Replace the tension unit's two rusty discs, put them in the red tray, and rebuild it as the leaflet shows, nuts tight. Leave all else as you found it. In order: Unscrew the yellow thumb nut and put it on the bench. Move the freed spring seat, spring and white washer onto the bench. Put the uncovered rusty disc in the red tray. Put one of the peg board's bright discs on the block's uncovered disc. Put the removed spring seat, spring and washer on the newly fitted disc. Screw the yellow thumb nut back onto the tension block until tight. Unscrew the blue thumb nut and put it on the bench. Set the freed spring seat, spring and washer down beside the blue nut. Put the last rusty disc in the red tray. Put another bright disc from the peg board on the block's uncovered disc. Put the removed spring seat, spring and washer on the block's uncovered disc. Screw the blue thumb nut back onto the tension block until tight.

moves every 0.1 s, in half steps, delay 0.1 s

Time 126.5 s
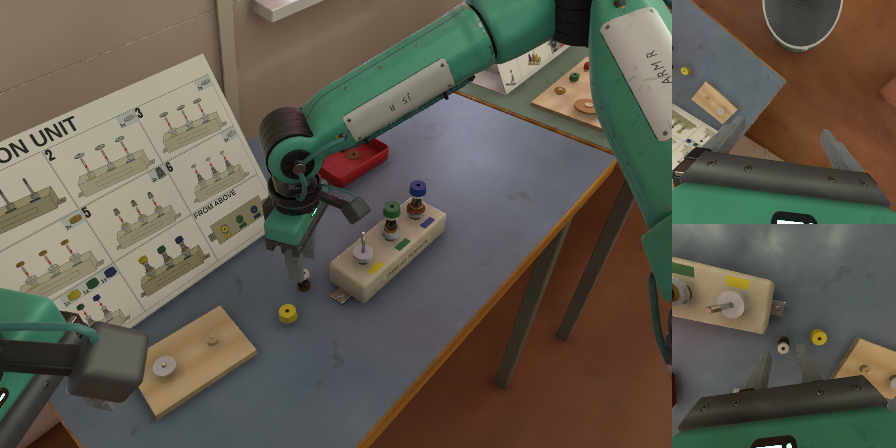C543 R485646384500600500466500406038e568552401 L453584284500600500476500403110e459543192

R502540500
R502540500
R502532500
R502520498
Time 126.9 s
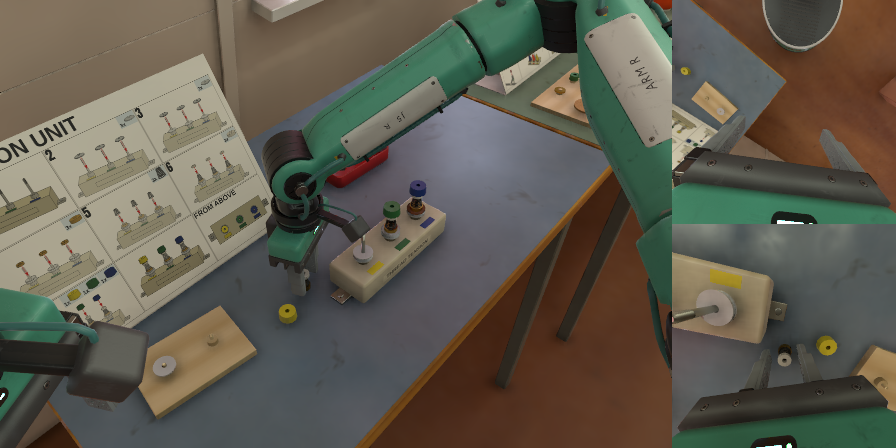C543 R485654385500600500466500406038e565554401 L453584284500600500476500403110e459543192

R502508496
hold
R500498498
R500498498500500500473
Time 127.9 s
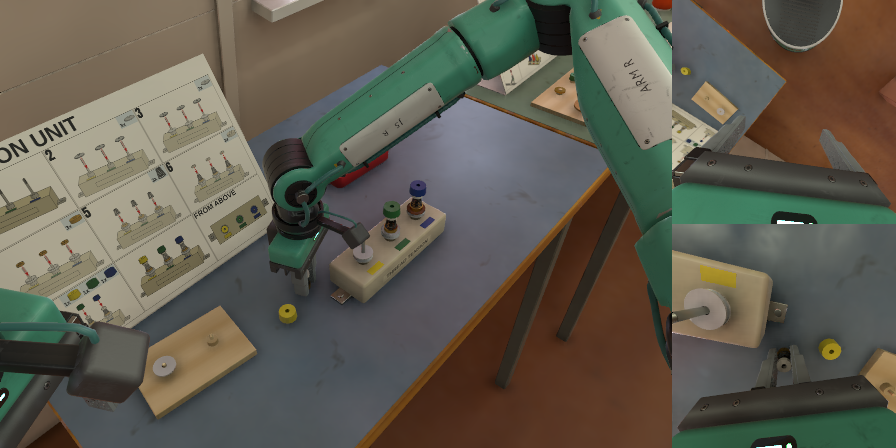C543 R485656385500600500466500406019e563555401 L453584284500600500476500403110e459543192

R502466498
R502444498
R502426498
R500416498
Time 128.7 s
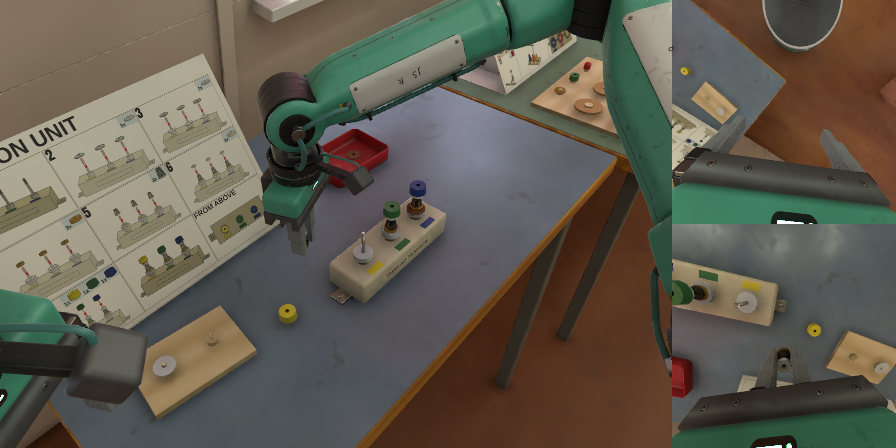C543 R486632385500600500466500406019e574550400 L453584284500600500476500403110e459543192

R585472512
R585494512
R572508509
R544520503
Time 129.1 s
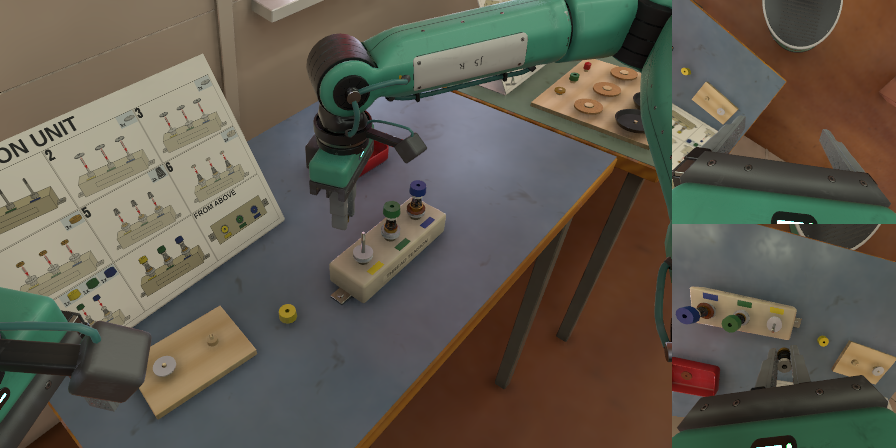C543 R502625388499600500465499406019e594565404 L453584284500600500476500403110e459543192

R520526499
R508518499
R506506498500500498500
R504500498
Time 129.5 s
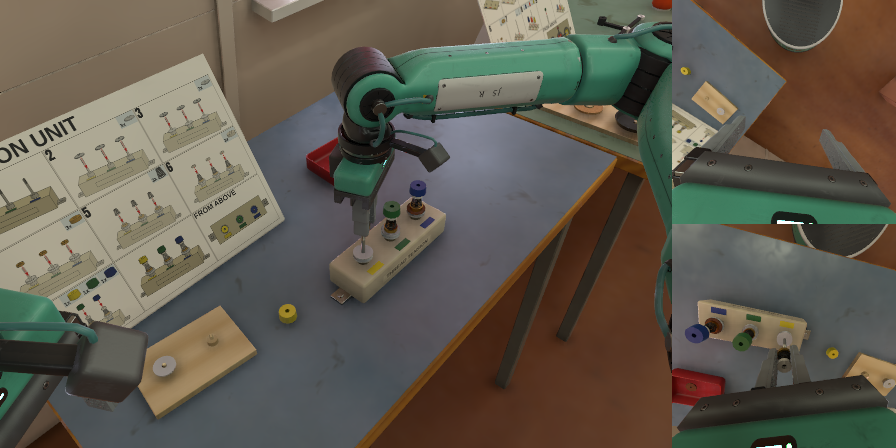C543 R507629388500600500465500406019e599581405 L453584284500600500477500403110e459543192

hold
hold
hold
hold
R504502498
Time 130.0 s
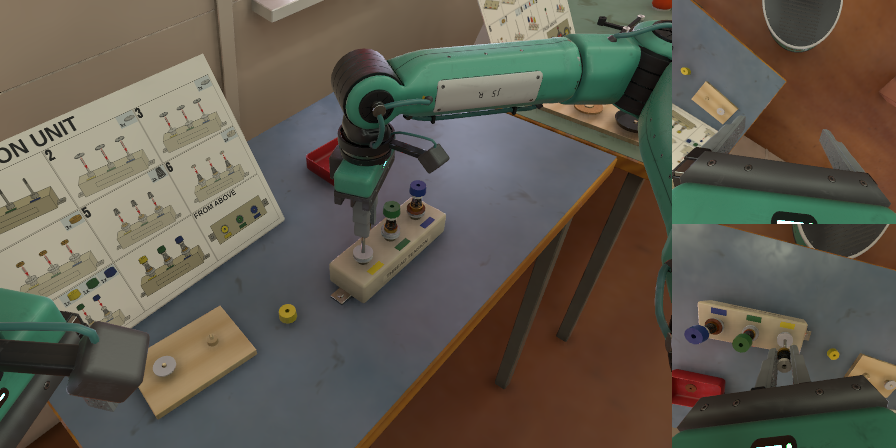C543 R507630388500600500465500406019e599580405 L453584284500600500476500403110e459543192

R504506496
R504508496
R504508498
R502508498
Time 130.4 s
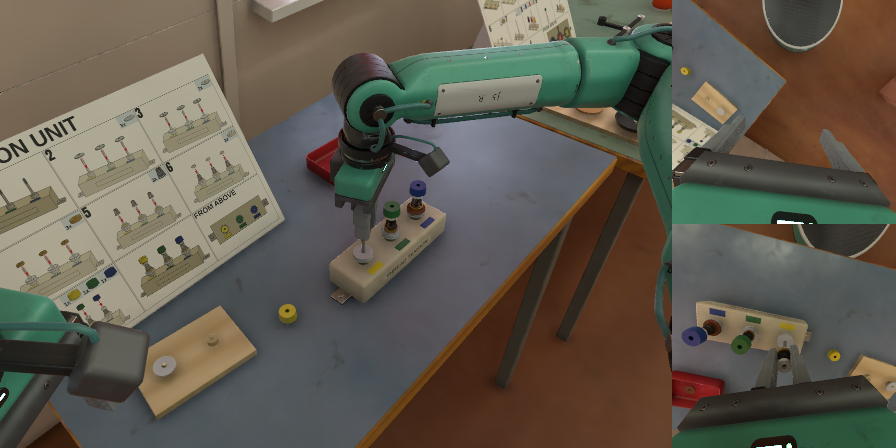C543 R507631388500600500465500406019e599581405 L453584284500600500476500403110e459543192

R502510498
R502514498
R502498498
hold
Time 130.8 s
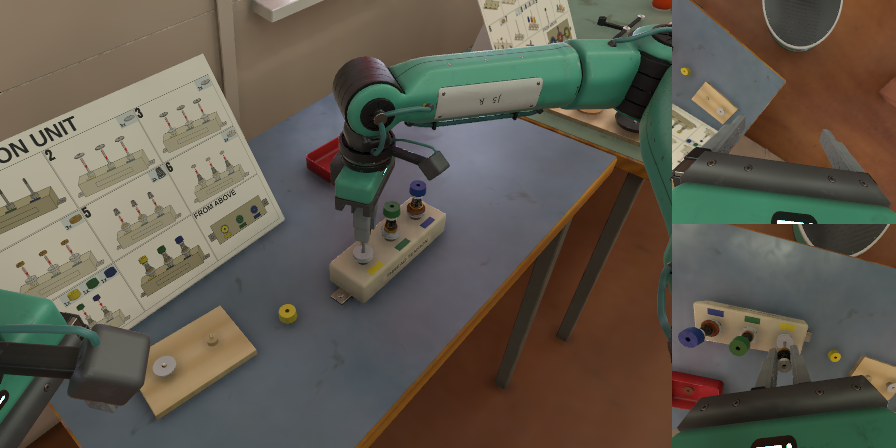C543 R507633388500600500465500406019e599582405 L453584284500600500476500403110e459543192

hold
hold
hold
hold
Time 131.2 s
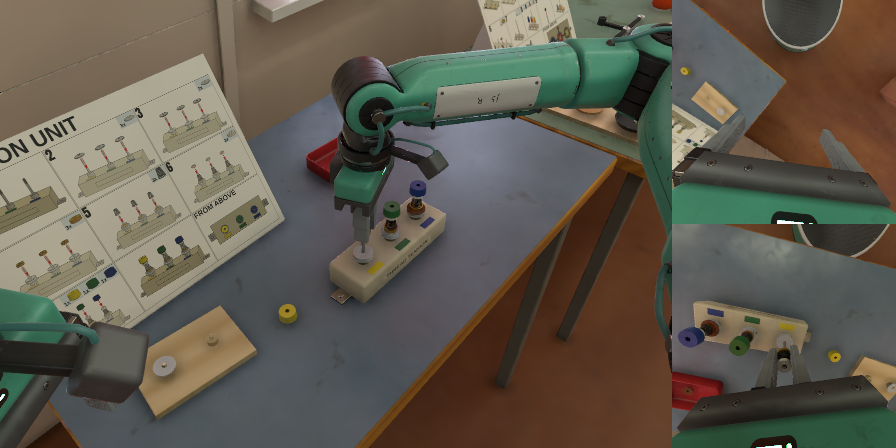C543 R507632388500600500465500406019e599581405 L453584284500600500476500403110e459543192

R504498498
hold
hold
R504502496
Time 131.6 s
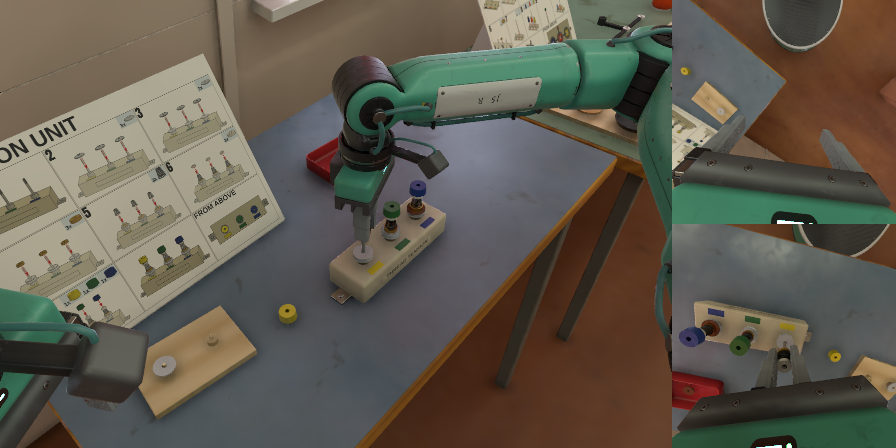C543 R507632388500600500465500406019e599582405 L453584284500600500476500403110e459543192

R504506496
R504510498
R504510498
R504508498
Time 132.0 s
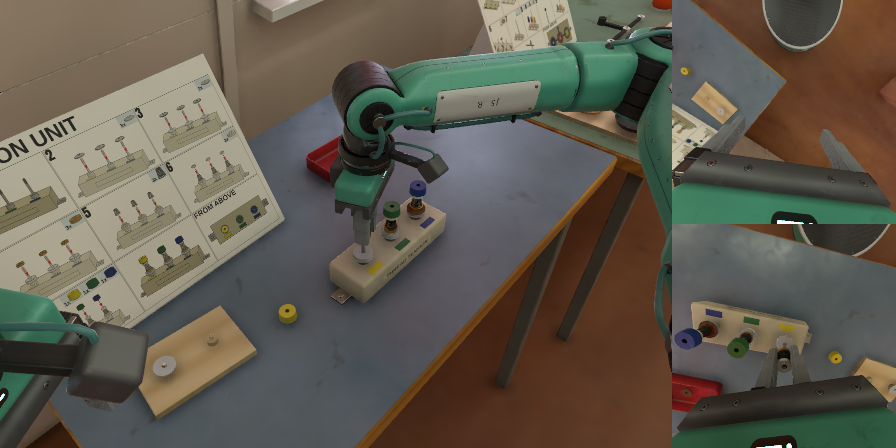C543 R507634388500600500465500406019e599582405 L453584284500600500476500403110e459543192

R504508498
R504508498
R504508498
R504506498
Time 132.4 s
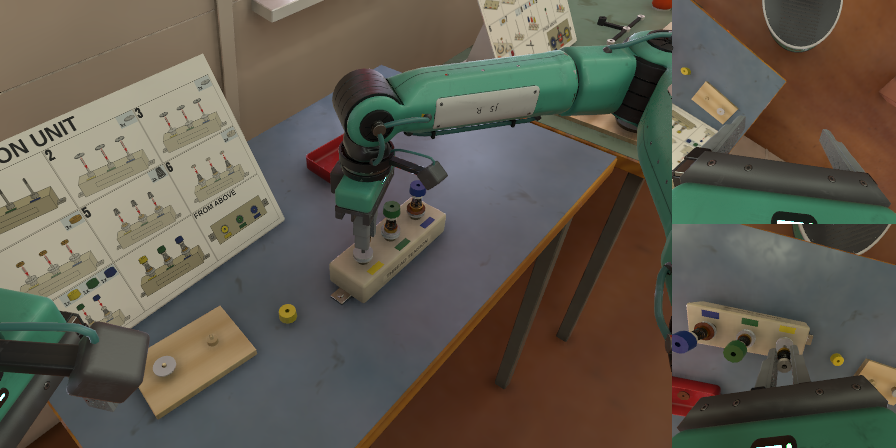C543 R507636388500600500465500406019e599583405 L453584284500600500476500403110e459543192

R504506498
R504508498
R504508498
R504508498
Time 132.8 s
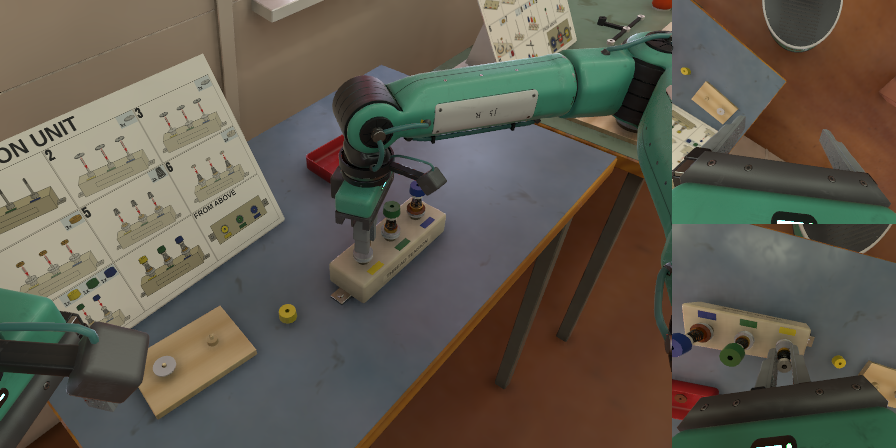C543 R507638388500600500465500406019e599583405 L453584284500600500476500403110e459543192

R506508498
R506508498
R504508498
R504508498
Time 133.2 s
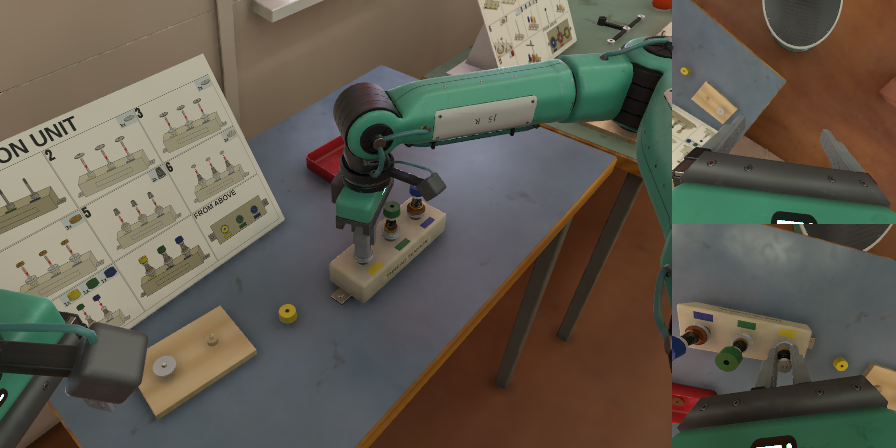C543 R507641388500600500465500406019e599584405 L453584284500600500476500403110e459543192

R504508498
hold
hold
hold
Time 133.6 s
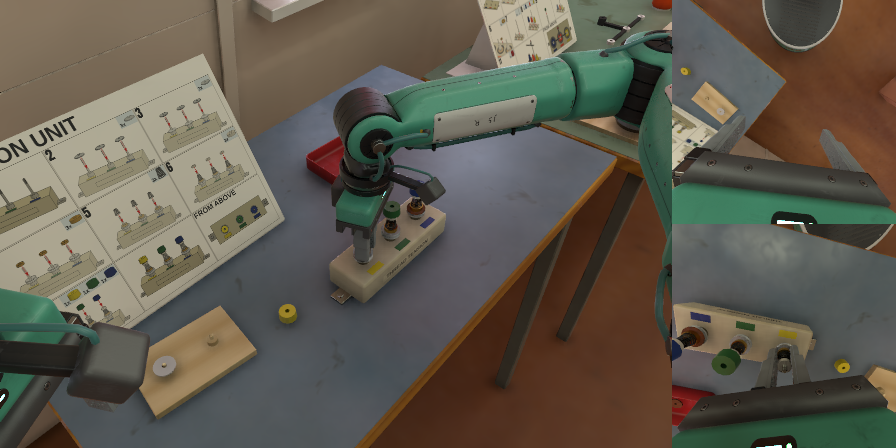C543 R507641388500600500465500406019e599583405 L453584284500600500476500403110e459543192

R504498498
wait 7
R504498498500500500522
hold
hold
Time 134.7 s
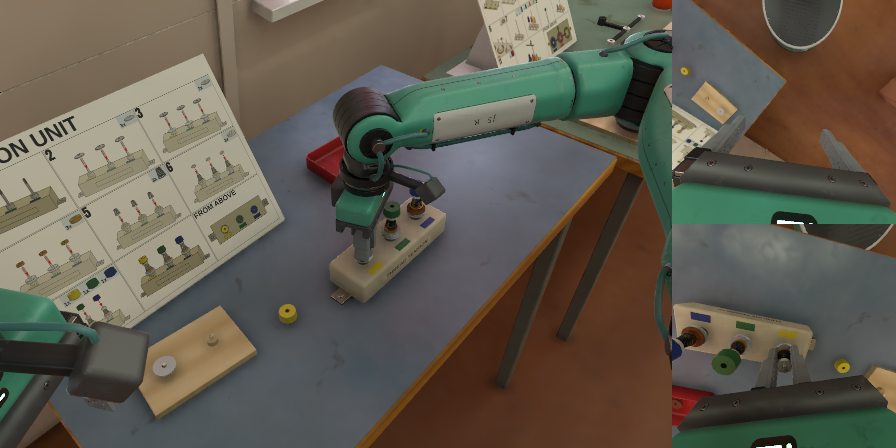C543 R507641388500600500465500406020e599583405 L453584284500600500476500403110e459543192

hold
R504494498
R504480498
R504460498
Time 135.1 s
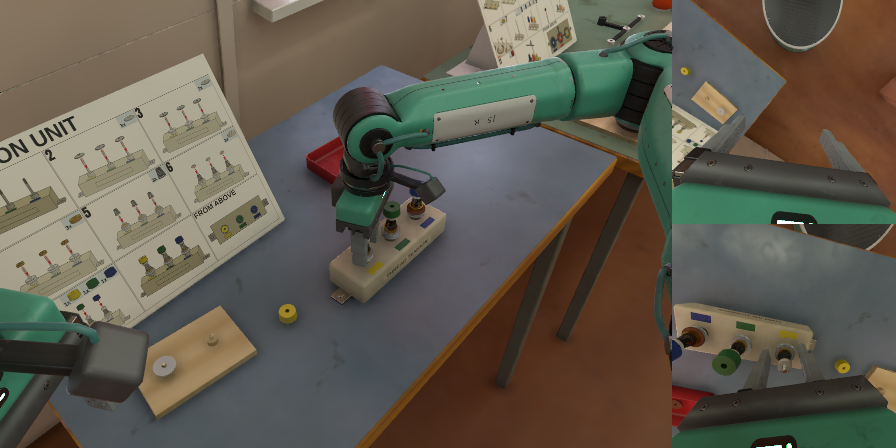C543 R507641388500600500465500406041e599583405 L453584284500600500476500403110e459543192

R500438496
R495422492
R473438480
R450470464
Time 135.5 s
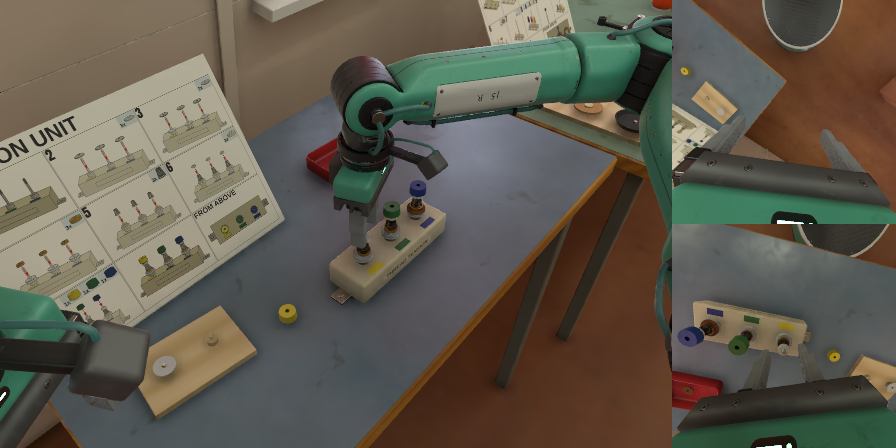C543 R507629388500600500465500406041e598576405 L453584284500600500476500403110e459543192

R433490453
R420498446500500502500
R414508444
R424530446
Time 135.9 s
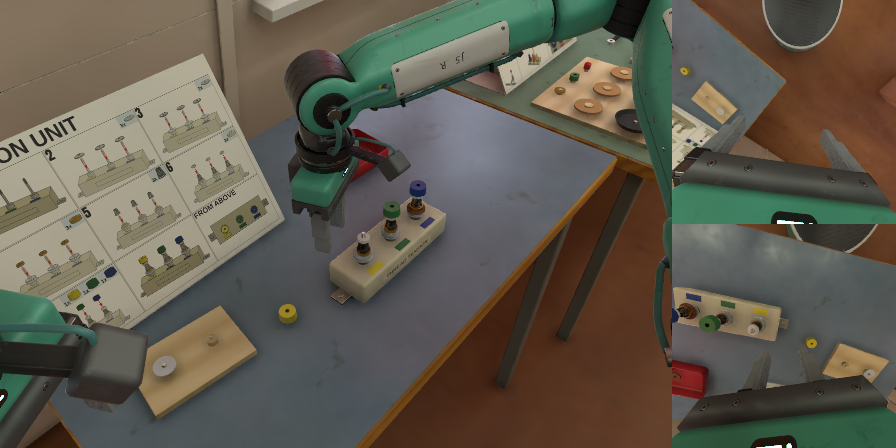C543 R493626379501600500465501406041e580548400 L453584284500600500476500403110e459543192

R441552458
R468572476
R489582491
R500572498
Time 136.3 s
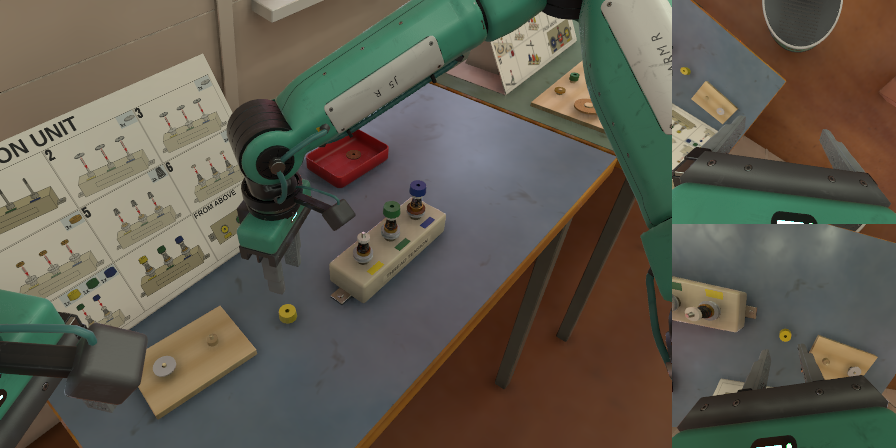C543 R480639370501600500465501406041e558544395 L453584284500600500476500403110e459543192

R502552498
R502526496
R502508498
hold
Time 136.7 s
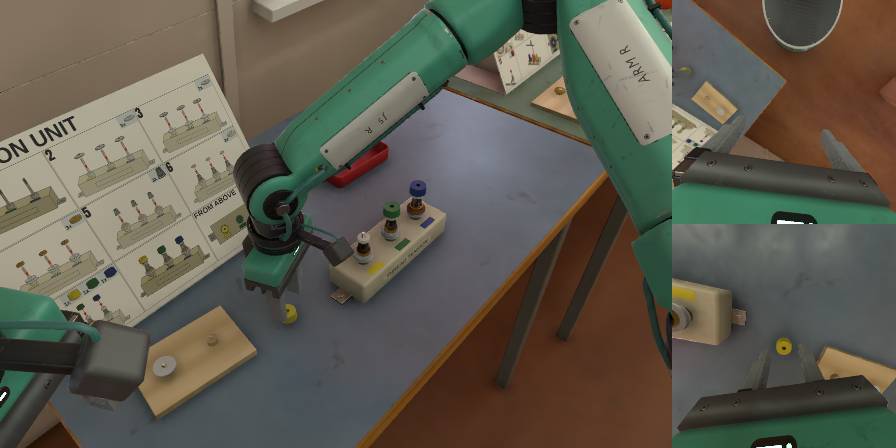C543 R479648370500600500465500406041e555546396 L453584284500600500476500403110e459543192

hold
hold
hold
hold
R500510498
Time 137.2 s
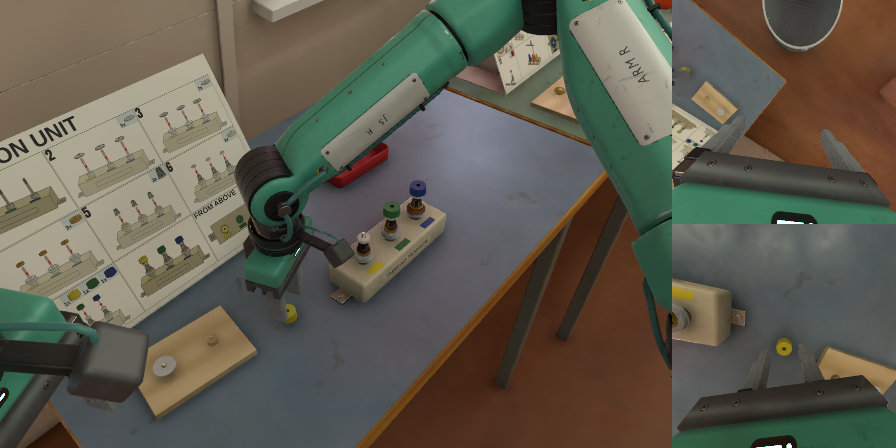C543 R479649370500600500465500406041e555546396 L453584284500600500476500403110e459543192

R500522498
R502526498e486518503
R502524500
R502520500
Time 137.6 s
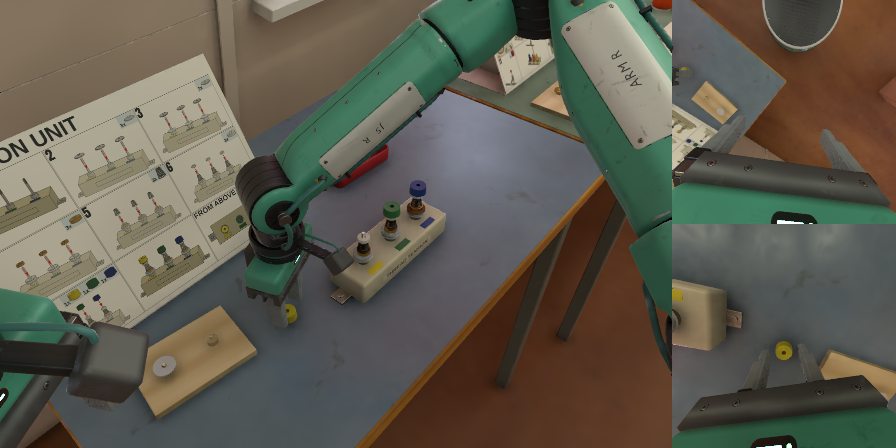C543 R479653370500600500465500406041e554548396 L453584284500600500476500403110e459543192

R502514498
hold
hold
R500498498500500500478
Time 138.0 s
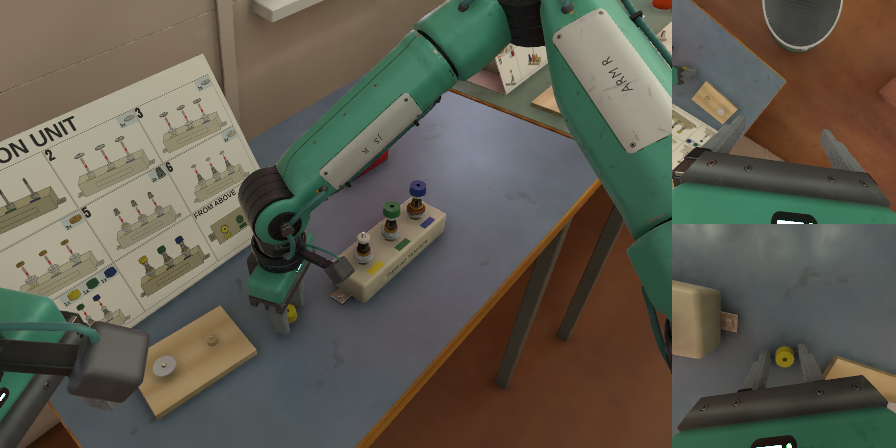C543 R479657370500600500465500406041e552550396 L453584284500600500476500403110e459543192

hold
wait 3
R502496498500500500493
R502496498500500500504
hold
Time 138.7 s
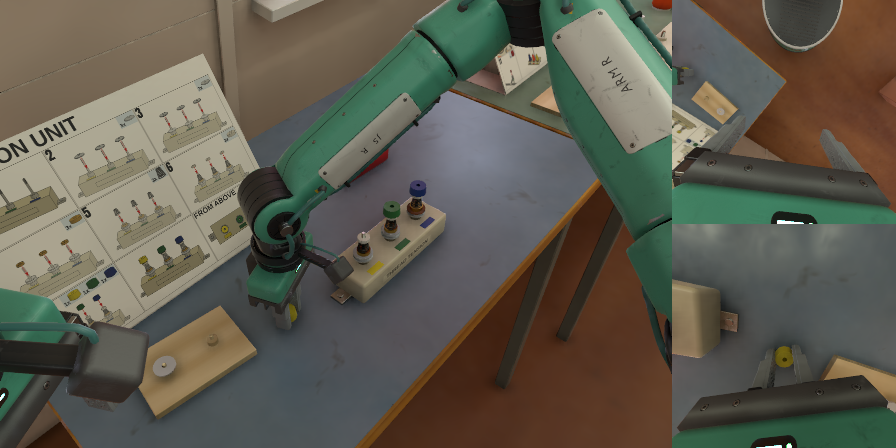C543 R479656370500600500465500406024e552550396 L453584284500600500476500403110e459543192

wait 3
R502480498
R502458498
R500434496
R502414496
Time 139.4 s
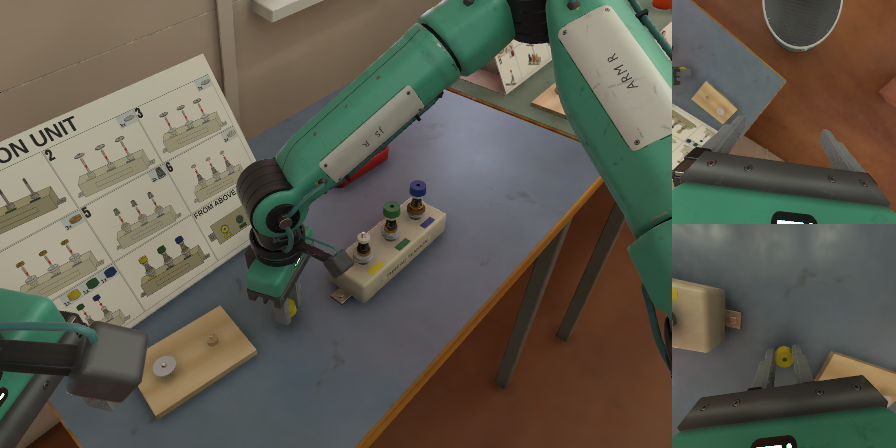C543 R479652371500600500465500406024e554548396 L453584284500600500476500403110e459543192

R506404500
R514406505
R535420521
R561438537
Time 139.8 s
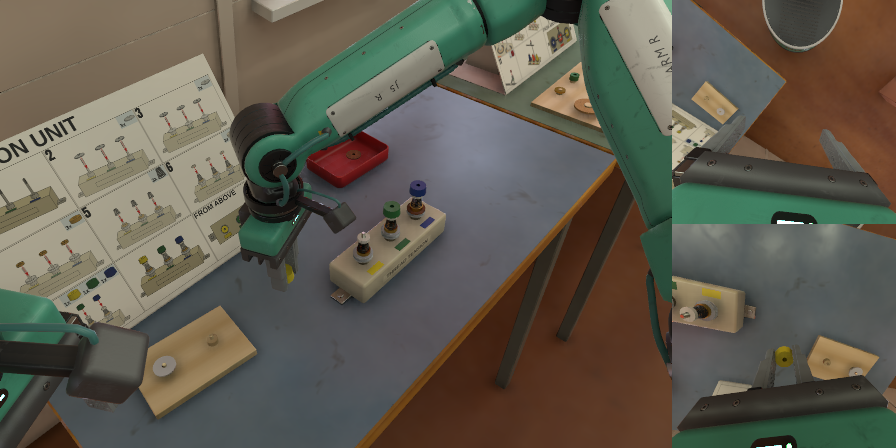C543 R481631372500600500465500406024e568543397 L453584284500600500476500403110e459543192

R582466552
R592488557
R583500550
R571504541e577610520
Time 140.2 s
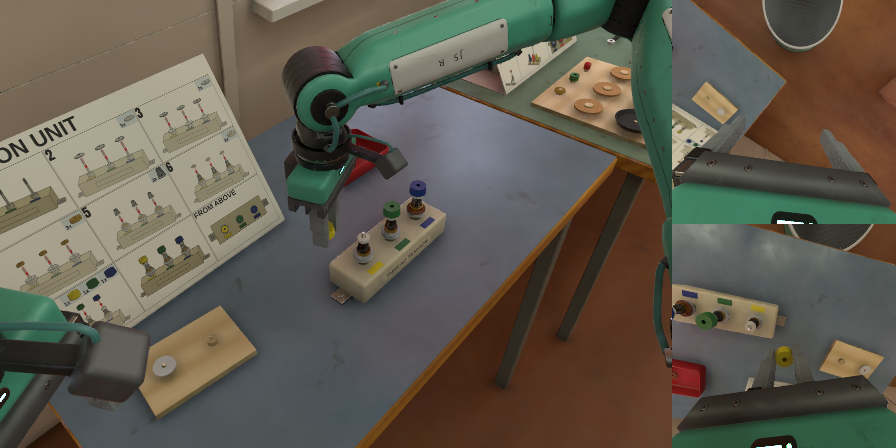C543 R499625383499600499465499406024e592559403 L453584284500600500476500403110e459543192

R552514528e549608514
R529526514e520580507
R516524507e506540502
R508514501e502512500
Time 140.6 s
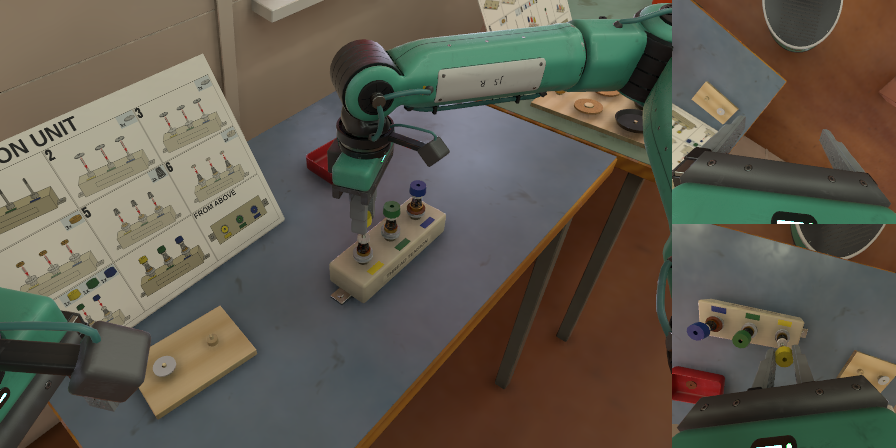C543 R507628388499600499465499406024e599577405 L453584284500600500476500403110e459543192

Re496498500
R504500498
hold
hold
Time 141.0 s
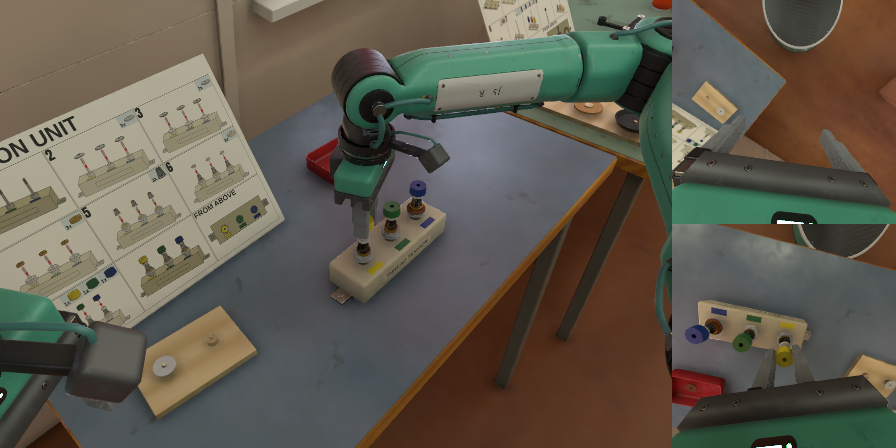C543 R507630388500600500465500406024e599579405 L453584284500600500476500403110e459543192

hold
hold
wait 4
R504498496
R504502496
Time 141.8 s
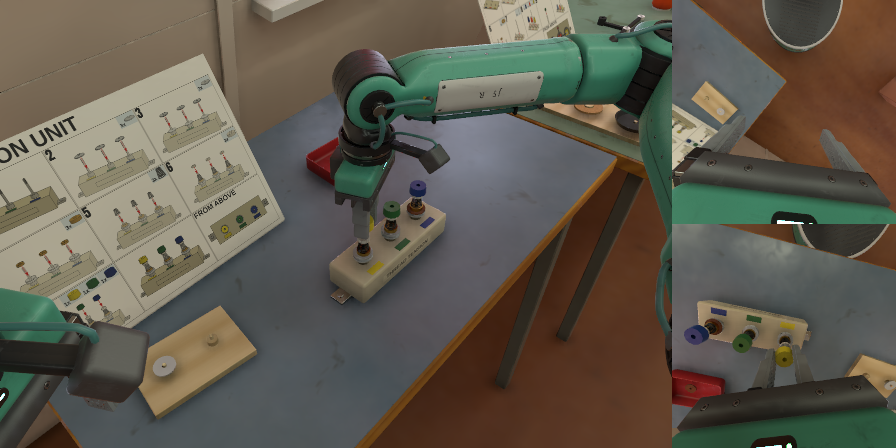C543 R507630388500600500465500406024e599580405 L453584284500600500476500403110e459543192

R504506498
R504508498
R504508498
R504508498
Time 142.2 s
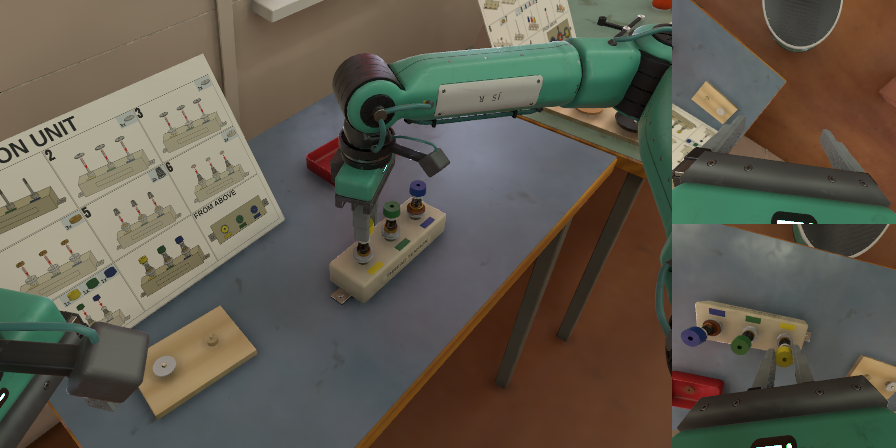C543 R507631388500600500465500406024e599581405 L453584284500600500476500403110e459543192

R504508496
hold
R504498498
hold
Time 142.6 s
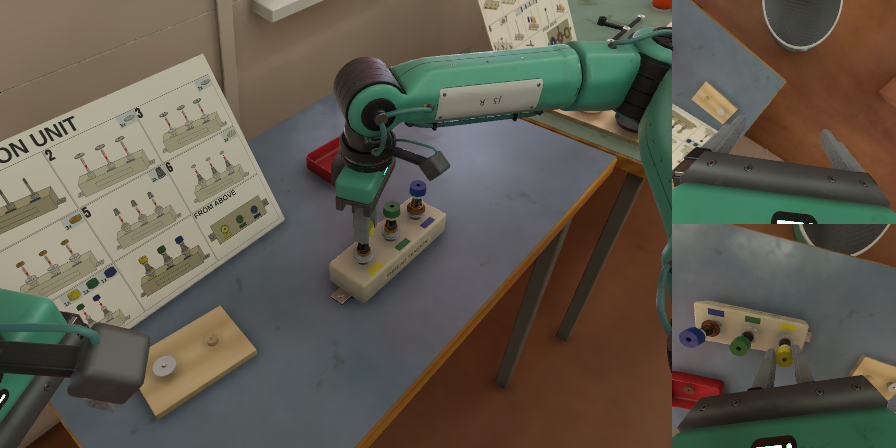C543 R507632388499600500465500406024e599582405 L453584284500600500476500403110e459543192

hold
hold
hold
hold
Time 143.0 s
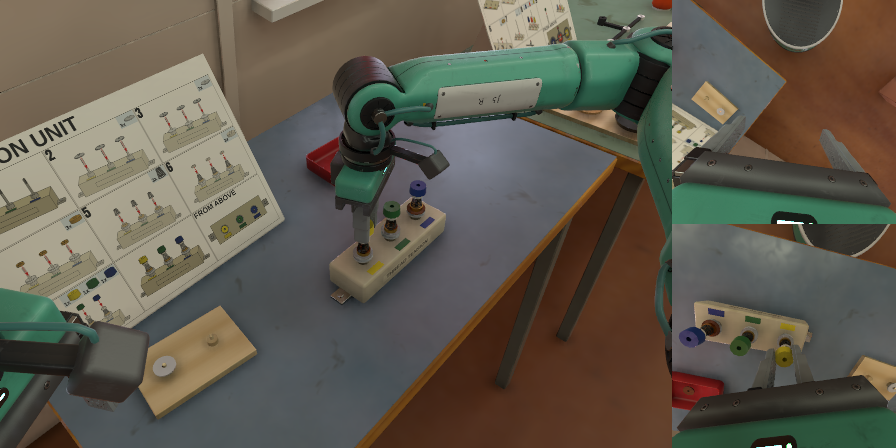C543 R507632388500600500465500406024e599582405 L453584284500600500476500403110e459543192

R504498496
hold
R502498496
R502500496
R504502496
R504506496
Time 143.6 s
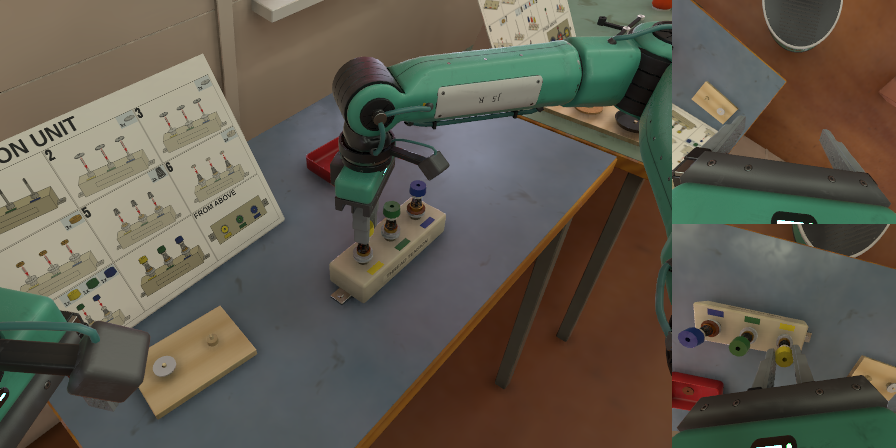C543 R507632388500600500465500406024e599581405 L453584284500600500476500403110e459543192

R504508498
R504498498500500500500
hold
hold
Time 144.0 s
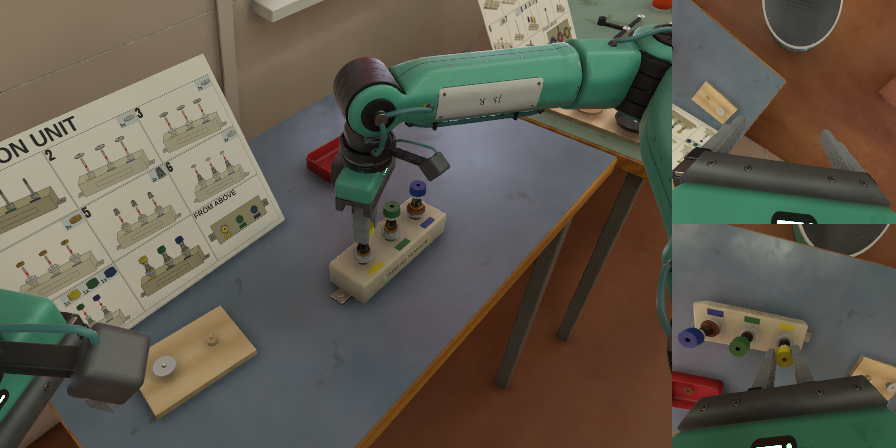C543 R507632388500600500465500406024e599582405 L453584284500600500476500403110e459544192

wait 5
R504500498
hold
hold
R504502498
hold
R504500498
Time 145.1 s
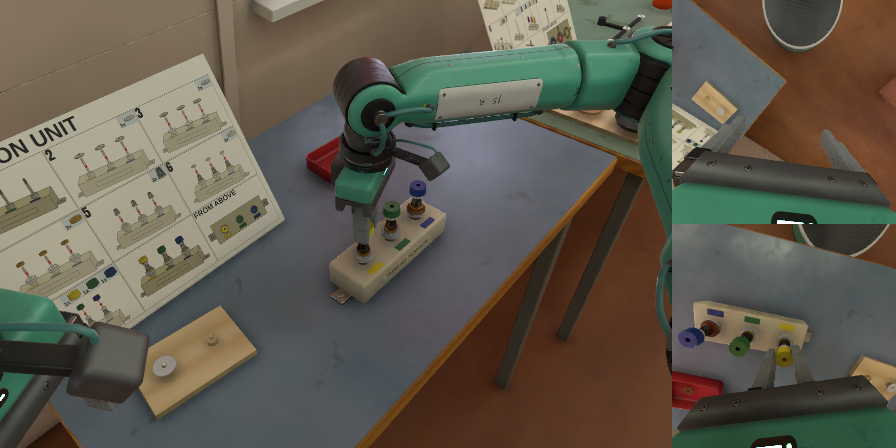C543 R507632388499600500465500406024e599582405 L453584284500600500476500403110e459543192

R506500498
R504502496
hold
R502500496
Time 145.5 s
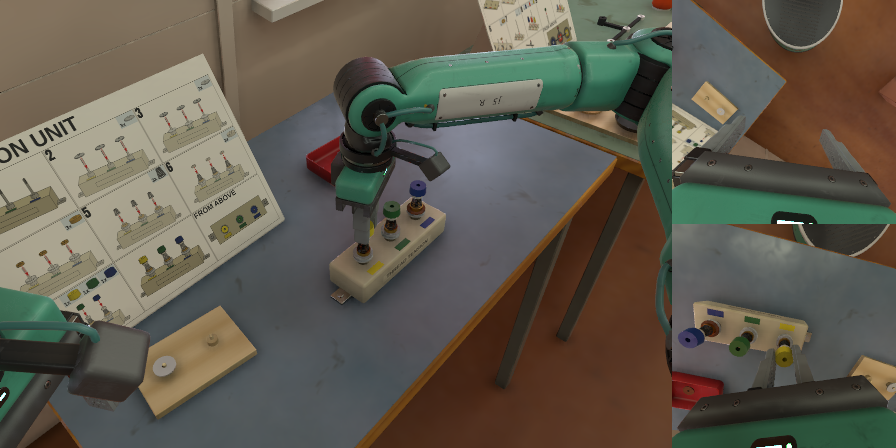C543 R507632388499600500465500406024e599582405 L453584284500600500476500403110e459543192

hold
R502500498
R502500500
R502500502
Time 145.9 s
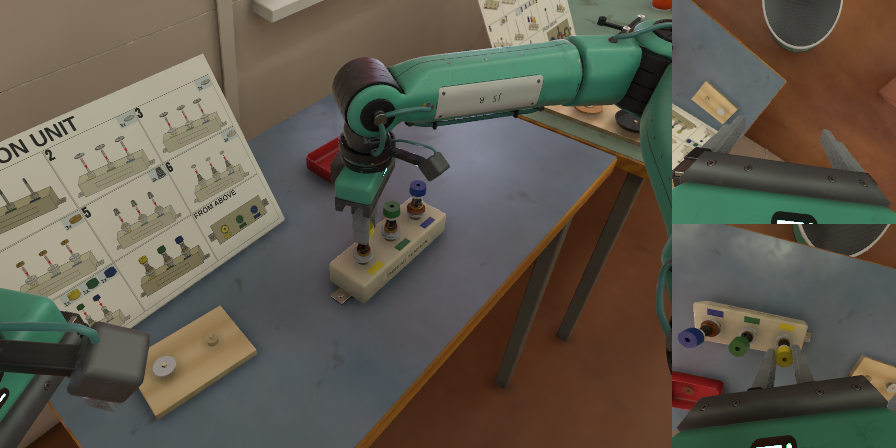C543 R507632388500600500465500406024e599580405 L453584284500600500476500403110e459543192

R504500502
R506500500
hold
R504502498
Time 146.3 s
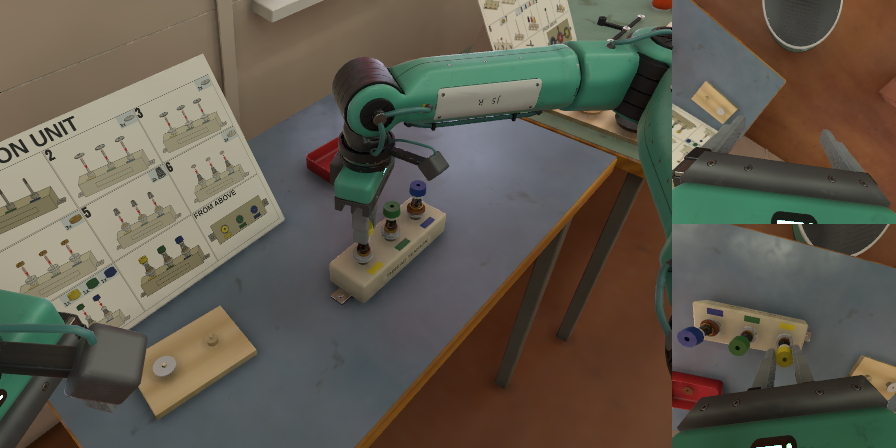C543 R507632388499600500465500406024e599582405 L453584284500600500477500403110e459543192

hold
hold
hold
R506500498
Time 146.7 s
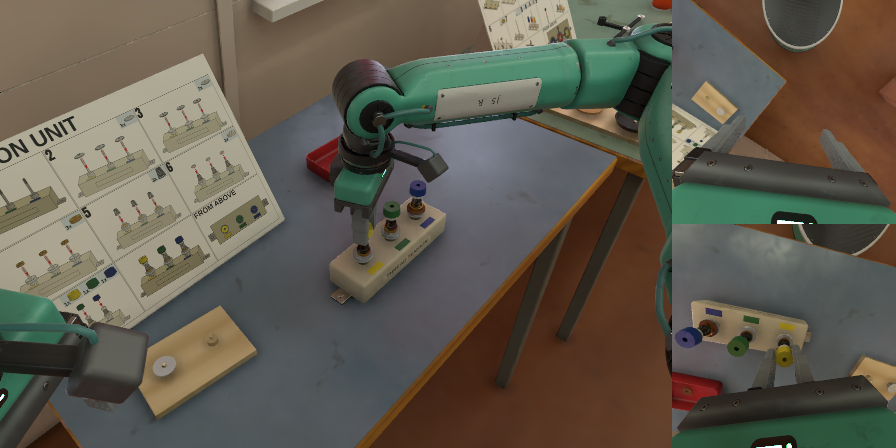C543 R507633388499600500465500406024e599581405 L453584284500600500476500403110e459543192

R504500498
R504500498
R504500498500500500500
hold
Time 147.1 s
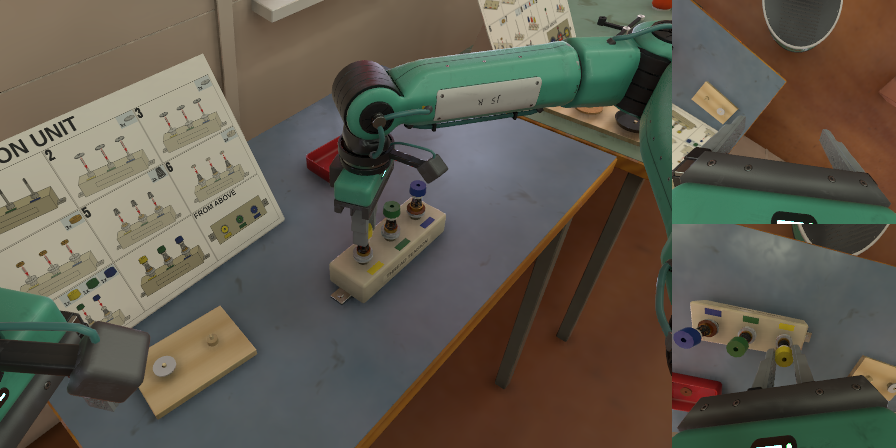C543 R507633388499600500465499406024e599580405 L453584284500600500476500403110e459543192

R504502498
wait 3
R504500498
hold
hold
